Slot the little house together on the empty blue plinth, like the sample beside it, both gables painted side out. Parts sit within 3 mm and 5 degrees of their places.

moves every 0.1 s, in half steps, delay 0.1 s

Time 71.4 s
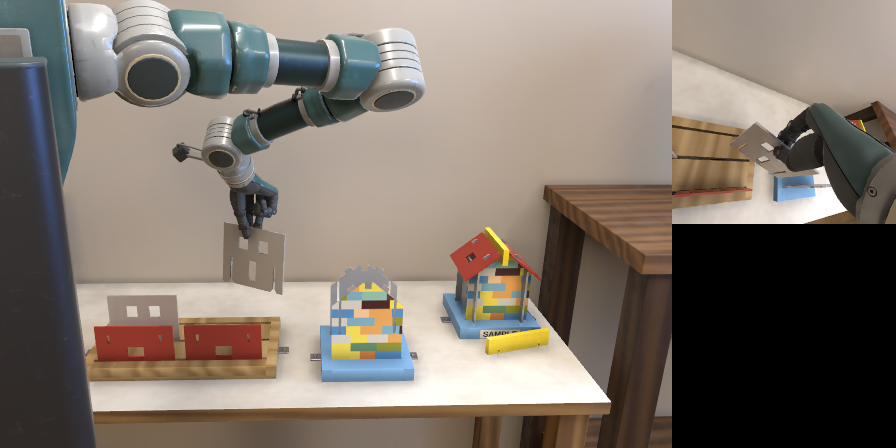C518 R460596535500600501539499592000t517539624i521553626m506552624r490540561l479540555e517515477

R576476495498552498500
R574476495500552498500
R574476495500552498500
R574476495498552498500
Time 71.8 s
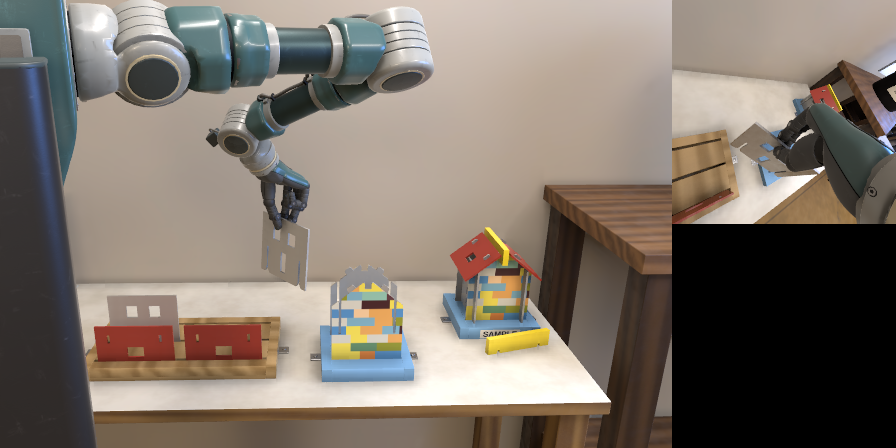C518 R476591534500600500571500571000t517539624i521553626m506552624r490540561l479540555e519508473

R576474495498554498500
R574476495498552498500
R572480495498550498500
R562492494498544498500
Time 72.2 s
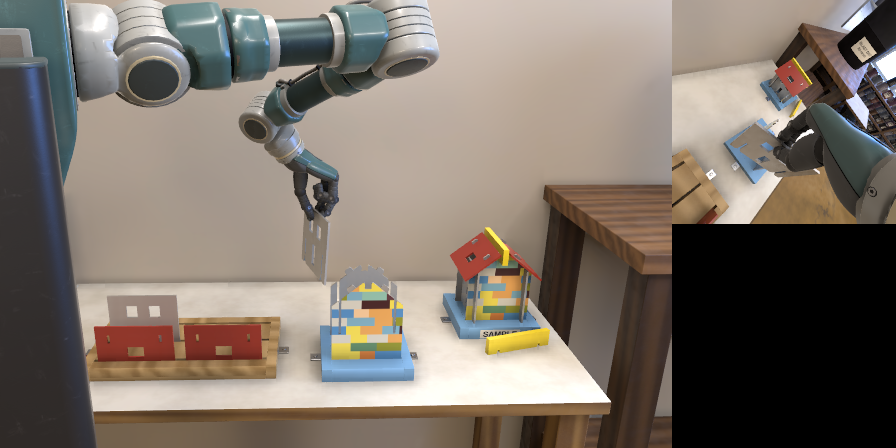C518 R492587534500600499592500538000t517539624i521553626m506552624r490540561l479540555e520503470

R552504496498536500500
R538518497500528500500
R526524497500520498500
R512526496
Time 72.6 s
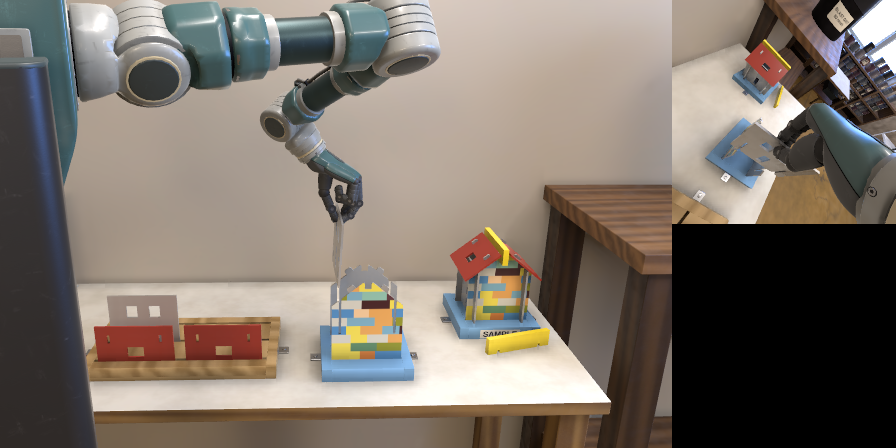C518 R503589534499600498599501514000t517539624i521553626m506552624r490540561l479540555e520502470

R504524496500504500500
R500518496
R500510496
hold
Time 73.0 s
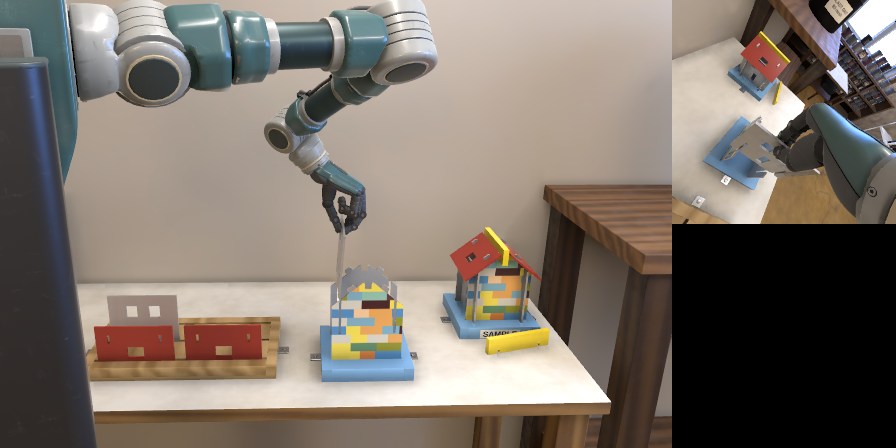C518 R504594533499600498599501511000t517539624i521553626m506552624r490540561l479540555e520505472

hold
hold
hold
R498498498500498500500
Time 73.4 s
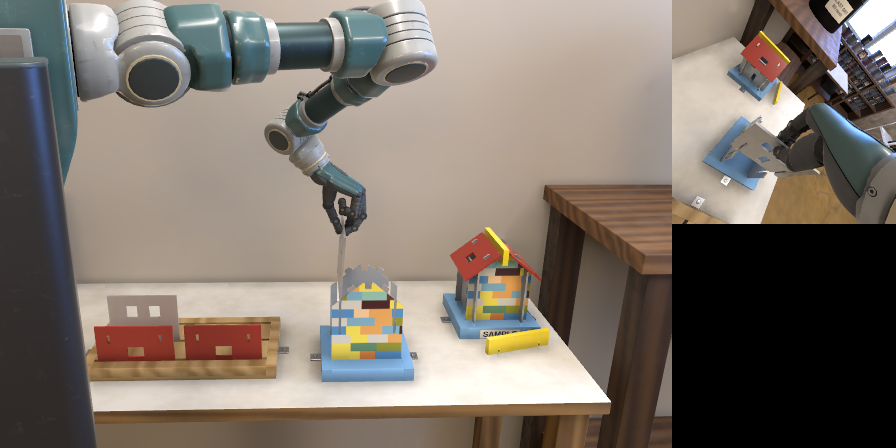C518 R504594533499600498599501511000t517539624i521553626m506552624r490540561l479540555e520505472

hold
hold
R500502498500498500500
R500506498
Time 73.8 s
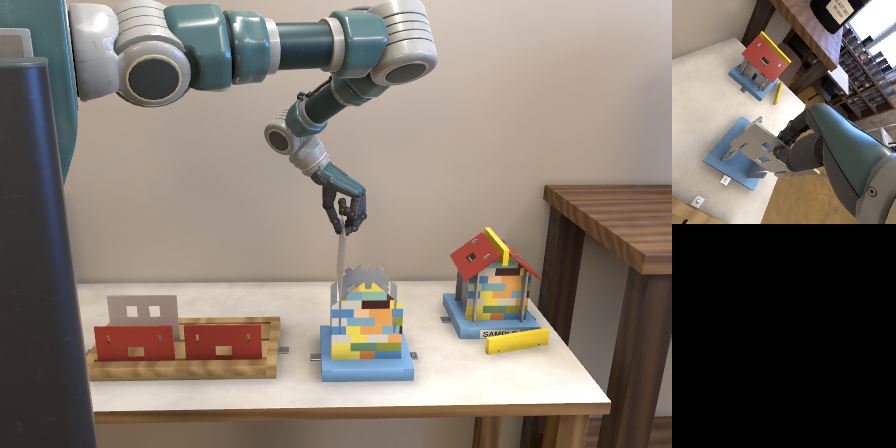C518 R504595533499600498599501512000t517539624i521553626m506552624r490540561l479540555e520505472

R498512498
R498518498
R496528498500500498500
R492538496500500494500
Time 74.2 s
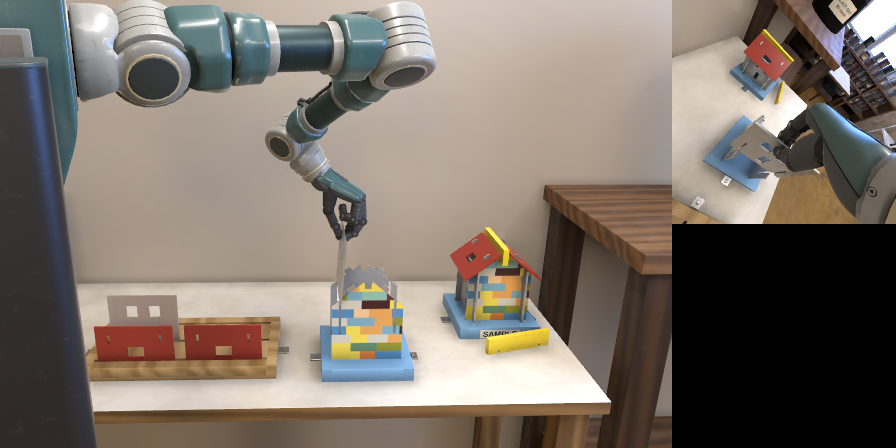C518 R504598534500600497599501513000t517539624i521553626m506552624r490540561l479540555e520507472

R490546496500500492500
R488552496500500492500
R490550496500500494500
R494544498500500496500
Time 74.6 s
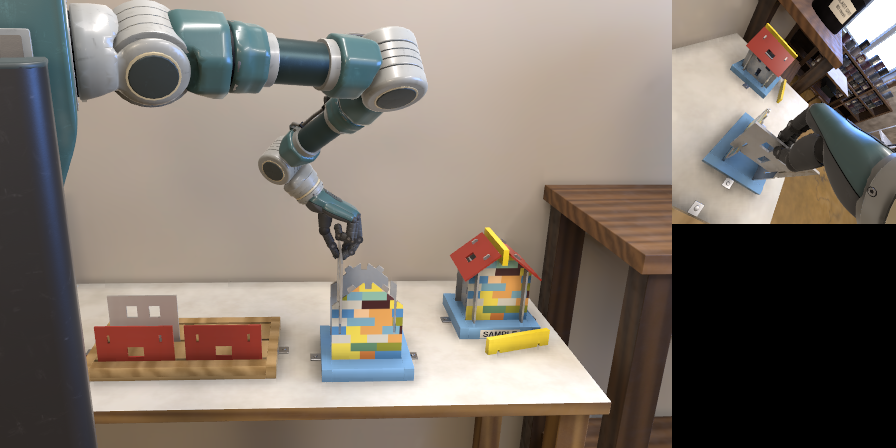C518 R503609533505600497599496513000t517539624i521553626m506552624r490540561l479540555e518515476

R498540498
R498544496e487524516
R498550496e487526514
R498554500
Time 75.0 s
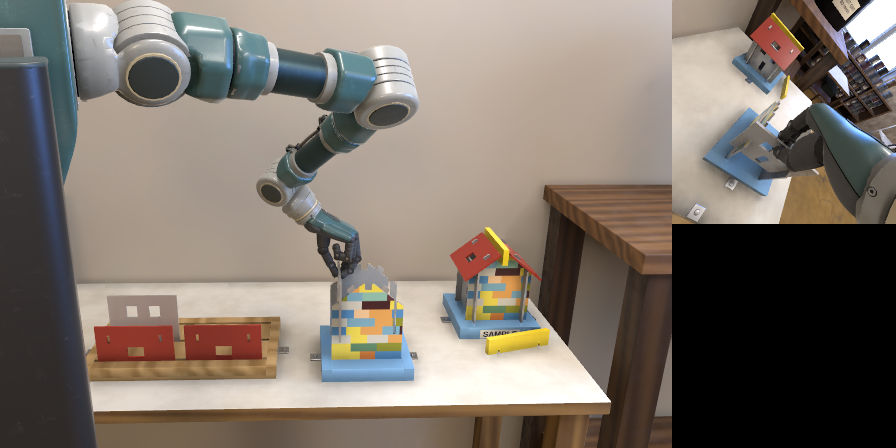C518 R502619534506600497599494513000t517539624i521553626m506552624r490540561l479540555e515522479

R498548496
R498536496
R498522496
R498510498
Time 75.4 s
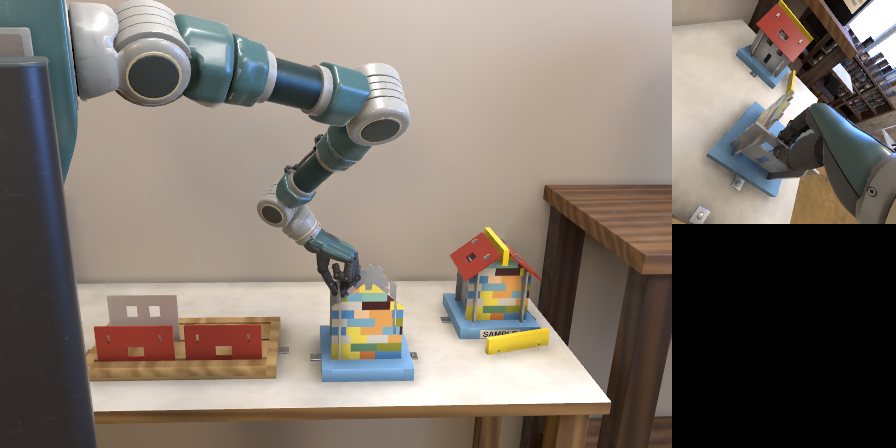C518 R502628534506600497599494513000t517539624i521553626m506552624r490540561l479540555e513528481

R498502498
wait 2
R498500498t501513495i499492497m500495497
Rt500499500i500499500m500499500
Ri500501500m500501500
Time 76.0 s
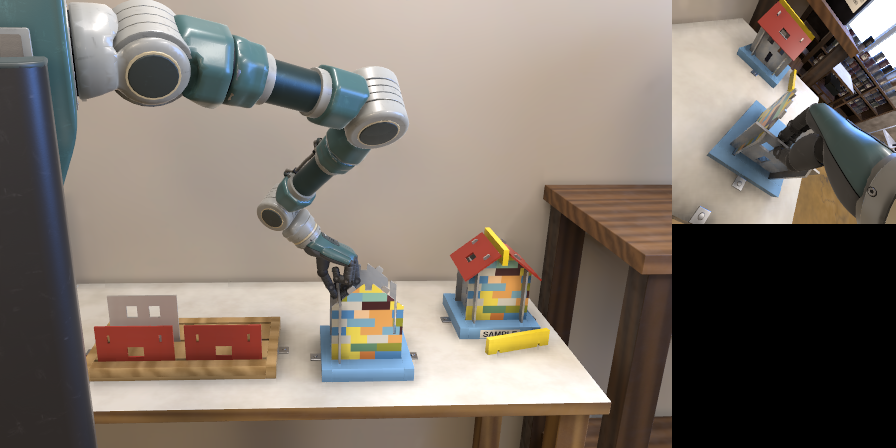C518 R502629534506600497599494513000t517539624i521553626m506552624r490540561l479540555e512529481

Rt500499500i500501500m500501500
R498498498t500499500i500502500m500502500
R500494498t500498500i499502500m500503500
R500486498t499491500i500512500m500510500r500500502l500500502
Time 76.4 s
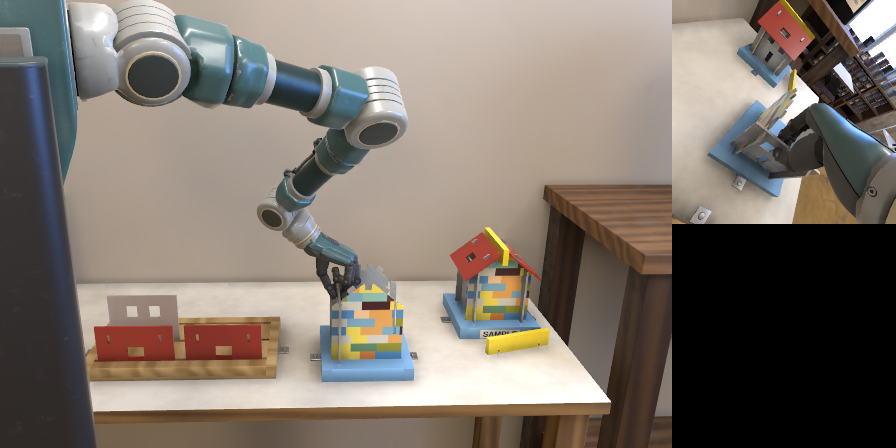C518 R502629534506600497599495513003t517537624i521556626m506554625r490540561l479540555e512529481

R500476498t499489500i501512499m500513500r500500503
R498458498i502510499r500501503
R496442498t499496501i502504500m500505501r500500502l500500502
R486432499500494500500t499499500r500500502
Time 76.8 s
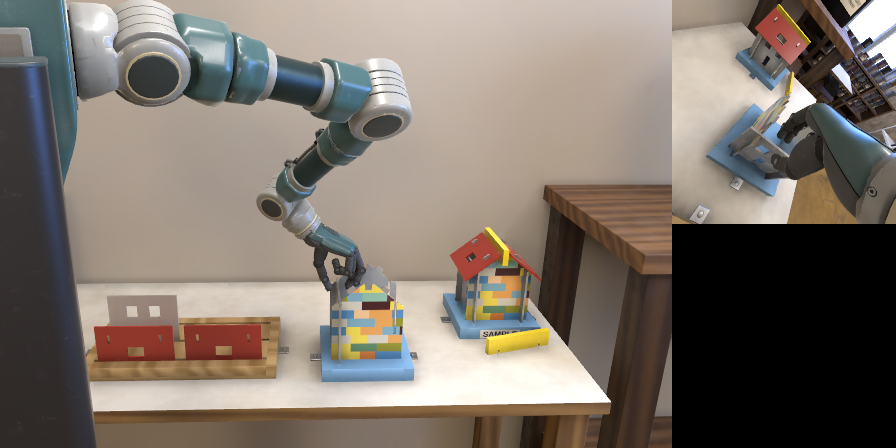C518 R502623534506600497599494513026t516526624i522568625m506567625r491540564l479540557e514526480

R470436499500488500500r500500502l500500502
R442454498502476502500i501500500
R418478497502466502500l500499501
R402498498500460502500
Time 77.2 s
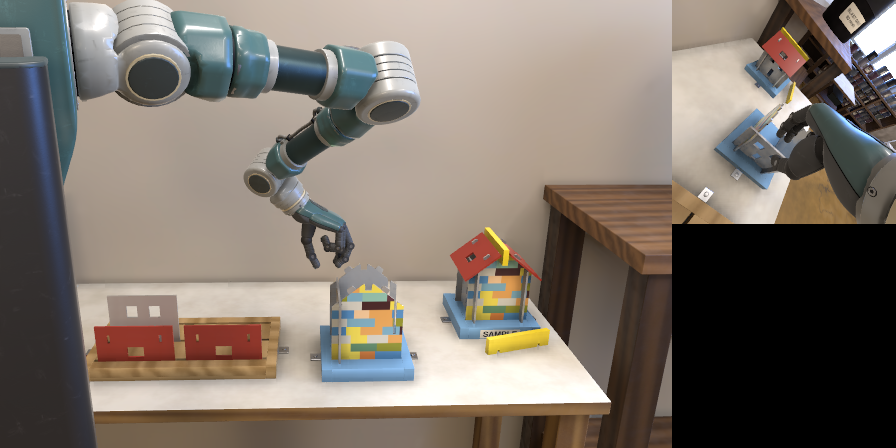C518 R494612534505600499597495525027t515526624i524568626m506568625r491540566l479540559e516520478

R394508498500456502500
R392512498500454502500
R392514498500454502500
R392512498500456502500e473538525
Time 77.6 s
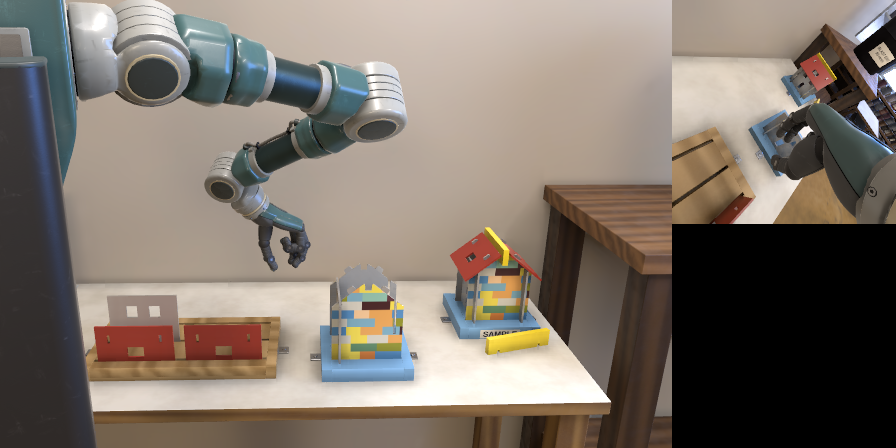C518 R472613534505600500584496555027t515526624i524568626m506568625r491540566l479539559e512527482

R392512498500456504500
R392512498500454504500
R392512496500454502500
R392512496500456502500
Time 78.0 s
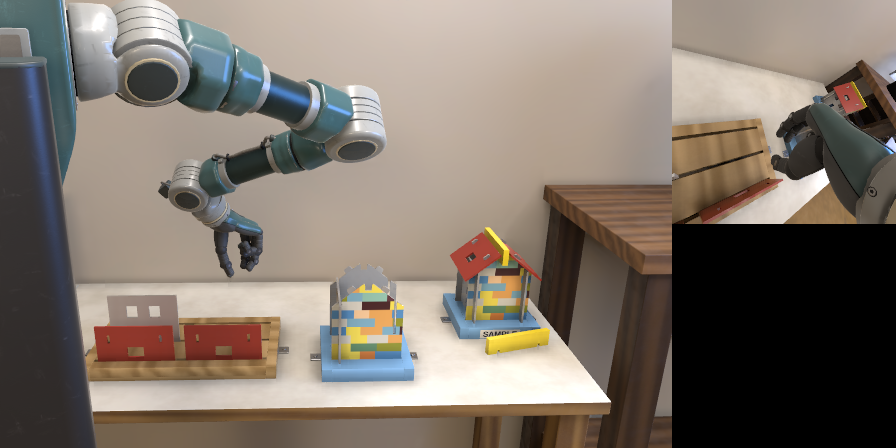C518 R449616534503600501561497579027t515526624i524568626m506568625r491540566l479539559e506537487

R392512498500456504500
R392512498500454504500e459530524
R394512498500454502500e455526526
R394512498500456502500e453526526
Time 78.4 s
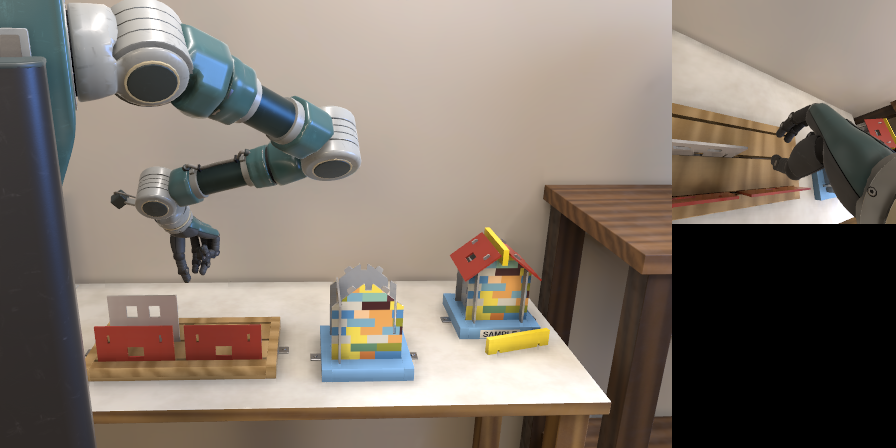C518 R426619534501600501532498595027t515526624i524568626m506568625r491540566l479539559e496545492

R396514498498456504500
R410516497498462502500
R432518497500472502500
R458518496500482502500
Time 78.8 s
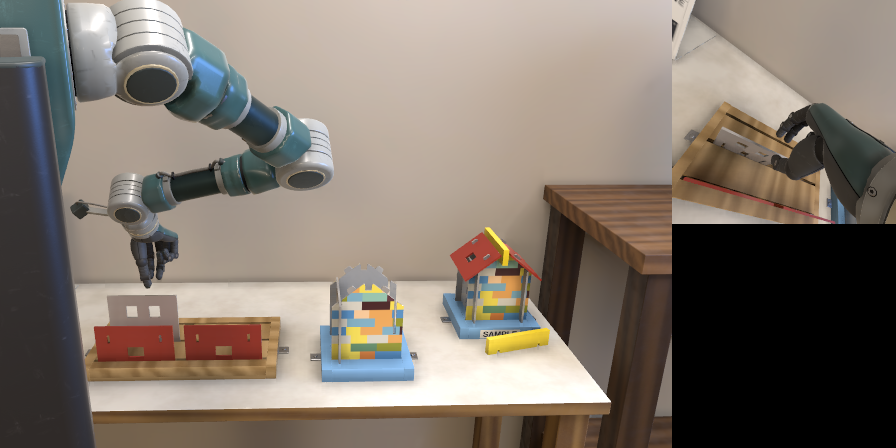C518 R405622534500600500503500600027t515526624i524568626m506568625r491540566l479539559e486551497

R482514497
R496506498
hold
hold
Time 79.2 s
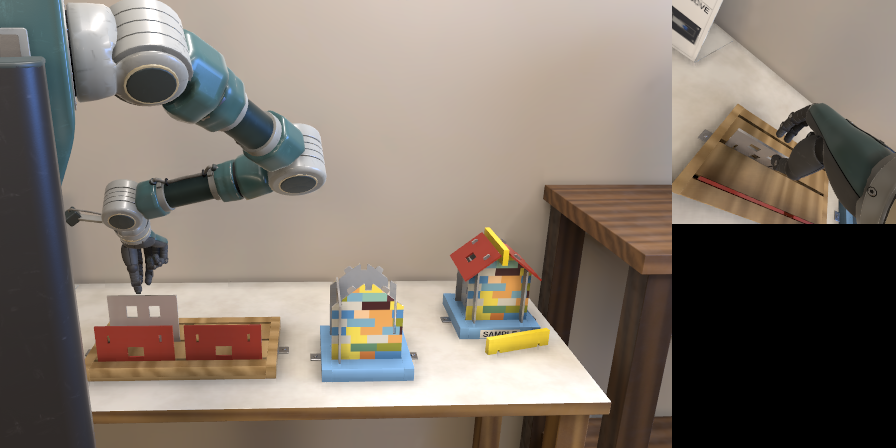C518 R402625534499600500497500600027t515526624i524568626m506568625r491540566l479539559e483554498

R498504498t500504501i500494500m500495500
R498510496
R498520496502498500500t500505500i500493500m500494500
R498526496t500506500i500493500m500495500
R500530498t500506500i500493500m500495500
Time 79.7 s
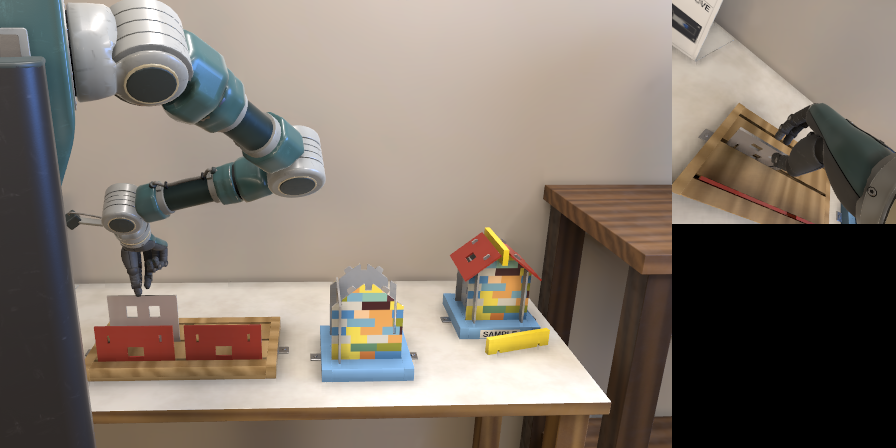C518 R402627534499600501497499600018t515530625i524562626m506563626r491540566l479539559e482555497

R500530498t500505500i500493500m500494500
R500524498t500506500i500493500m500494500
R498514496t500506499m500494499e498500502
Ri499496499m500495500
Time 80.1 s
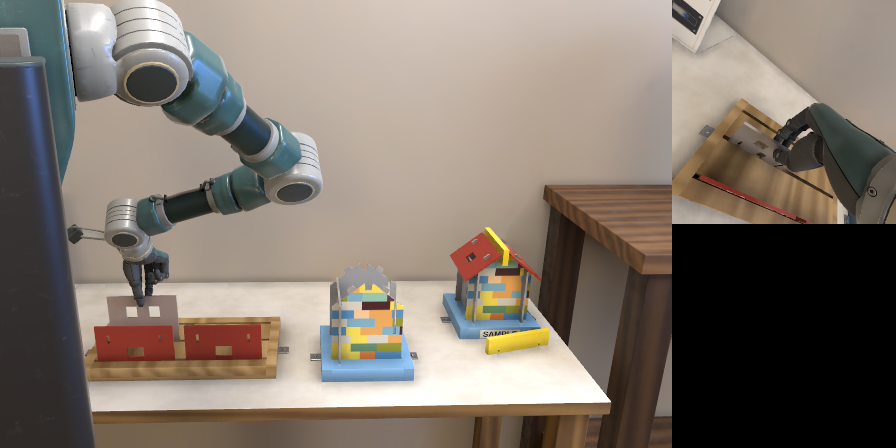C518 R402633534499600501496499600003t515536625i524554626m506556626r491540566l479539559e481557496

Rt501511496i497492497m500496498r500500499
Rt502522491i496487495m499492495r500500497l501500497
Rt504530485i496484492m499488492
Rt504529486i496483492r500500497
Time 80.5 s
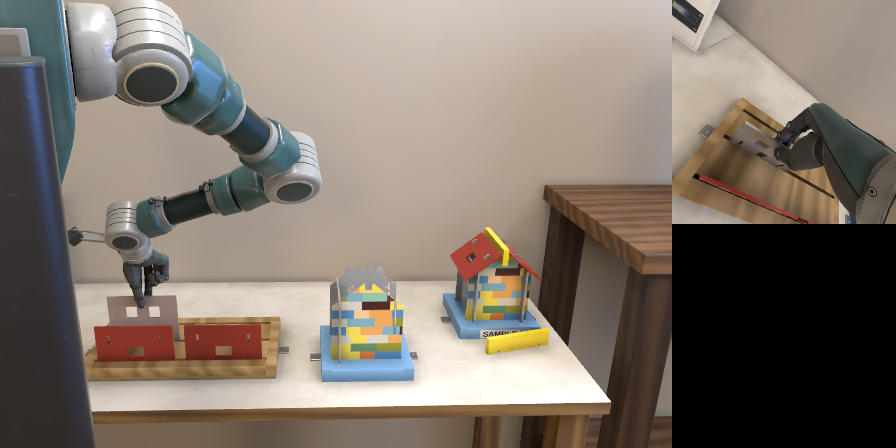C518 R402634534499600501496499600000t515538624i524552626m506553625r491540565l479539558e481557497

Rm499488493r499500497l500500498
R498498498t503529486l500500498
Ri498482492r500500497l501501498
Rl501501498
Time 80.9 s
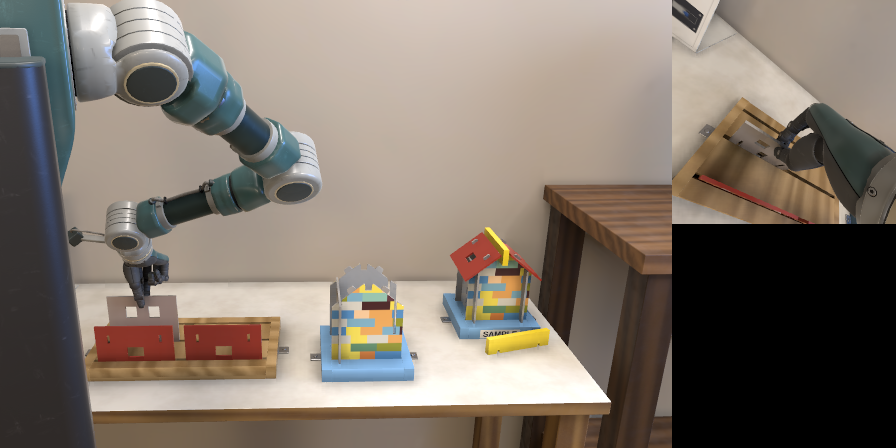C518 R402634534499600501496499600000t515539624i520552626m509552624r490540561l479539555e481557496

Rm496488493r500501497l500501498
Rt504529486l500500498
Ri499486494
hold
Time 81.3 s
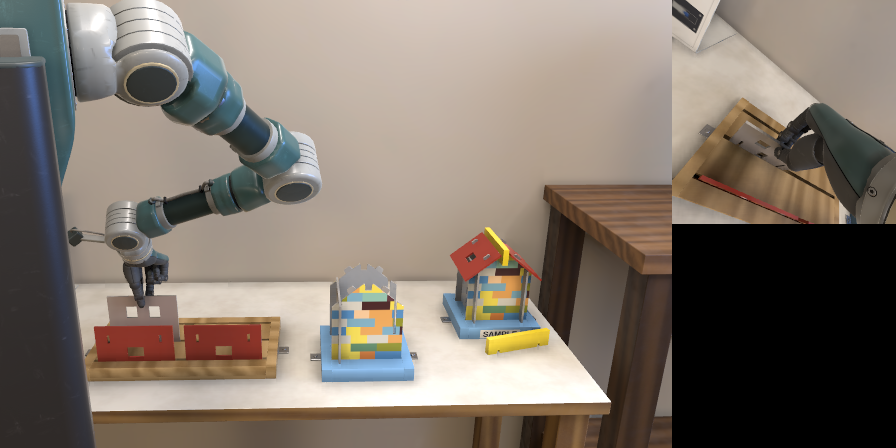C518 R402634534499600501496499600000t515539624i521552626m504552624r490541558l479540552e480557497

Ri499485494m501487493
hold
Rt503528487
hold
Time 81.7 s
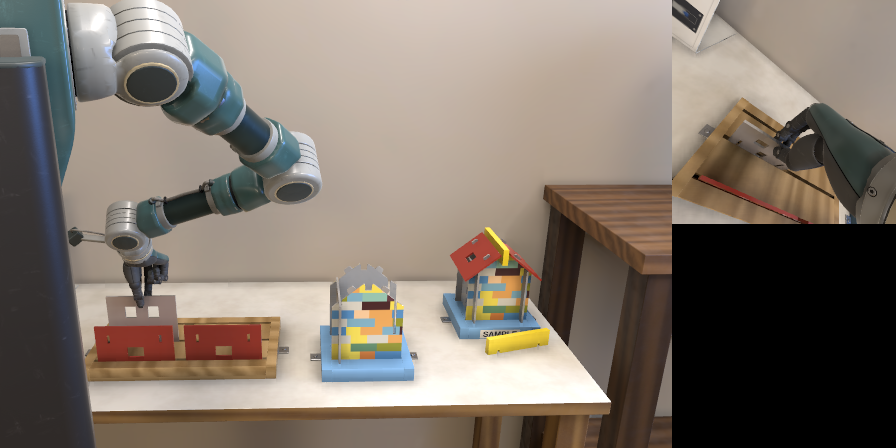C518 R402634534499600501496499600000t517539624i526552626m507552624r490541557l479540552e481557497

hold
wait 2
R500490498
R500480498
R498464498500500502500
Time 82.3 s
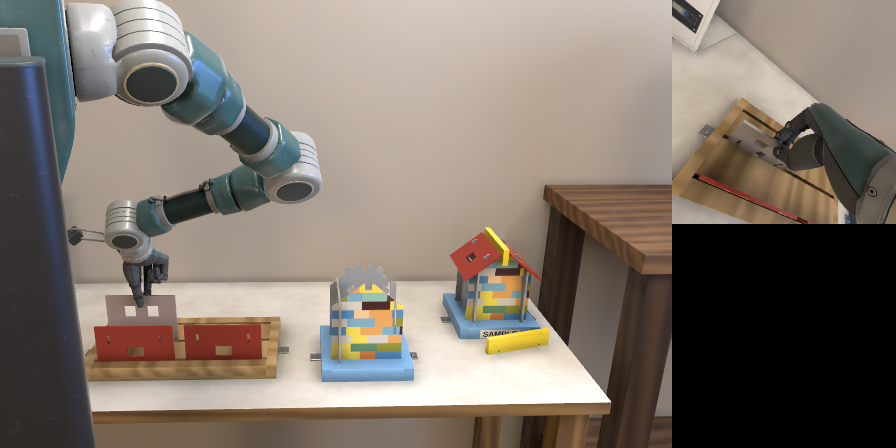C518 R402633534499600501497499600000t517539624i526552626m507552625r490541557l479540552e481557497

R498454496
R498458498
R500470498
R498484498
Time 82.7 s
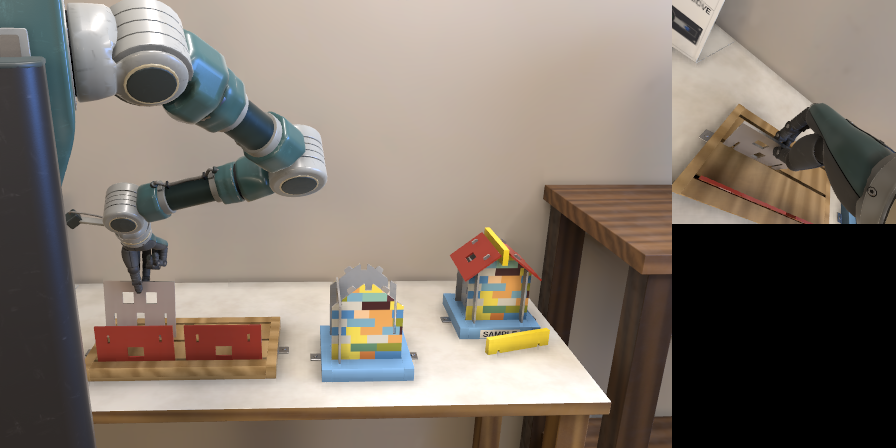C518 R402625534498600501497499600000t517539624i526551626m507552625r490541557l479540552e483554497

hold
hold
hold
hold
R506494498500502500500
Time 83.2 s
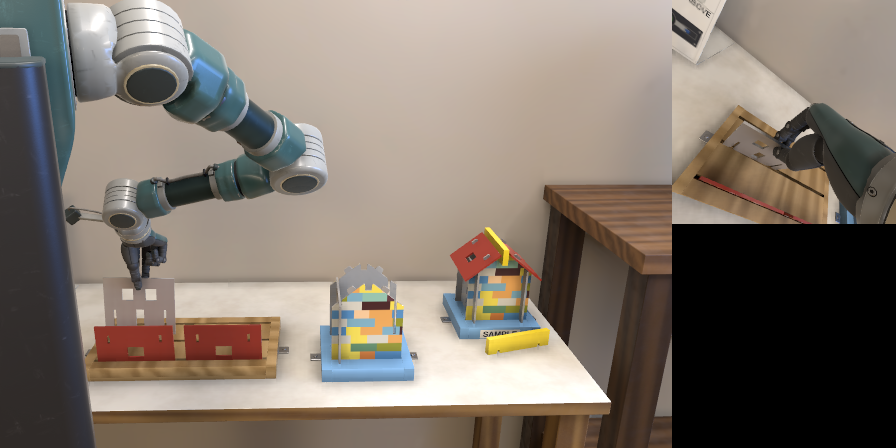C518 R402624534498600501496499600000t517539624i526551626m507552625r490541557l479540552e483553498

R514488497500506500500
R532478497500512498500
R548472496500518498500
R568466497500524500500e544464490
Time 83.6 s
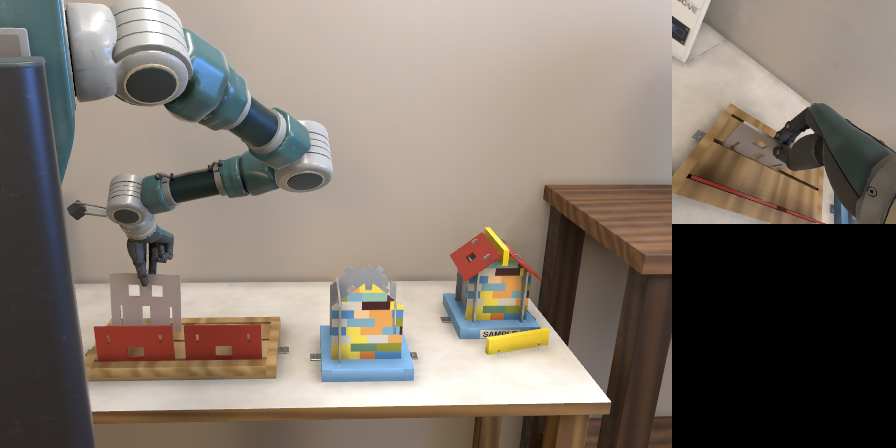C518 R406621534499600501503499600000t517539624i526551626m507552625r490541557l479540552e486552497

R582460495500530500500
R592456496500534498500
R596456494500536498500
R600454496500536498500
